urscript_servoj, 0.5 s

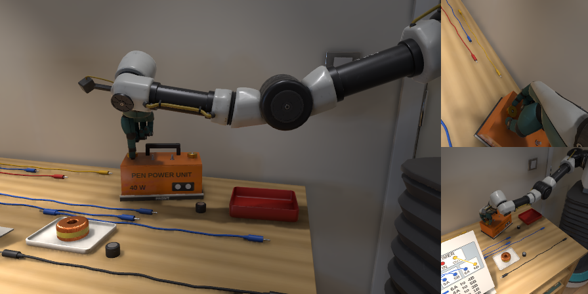R joints 64 13 36 -29 -86 72, 636 -465 928, 0 0 -100, 12 -99 0, 16, tips 15 26 124, 15 68 125, 6 44 73, -10 40 66, -21 39 59. Torso joints 322. Base. Camera 539 359 1138, -15 -96 -23, -99 15 3
servoj([1.1152, 0.2208, 0.6328, -0.5081, -1.4980, 1.2484])
rq_move(213)
set_thumb([0.015, 0.026, 0.124])
set_index([0.015, 0.068, 0.125])
set_middle([0.006, 0.044, 0.073])
set_ring([-0.010, 0.040, 0.066])
set_little([-0.021, 0.039, 0.059])
set_torso([0.322])
set_base([0.000, 0.000, 0.0000])

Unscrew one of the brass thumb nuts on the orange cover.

servoj([1.0960, 0.2240, 0.6692, -0.4947, -1.4954, 1.2105])
rq_move(255)
set_thumb([0.015, 0.033, 0.123])
set_index([0.016, 0.060, 0.124])
set_middle([0.006, 0.043, 0.074])
set_base([0.000, 0.000, 0.0003])
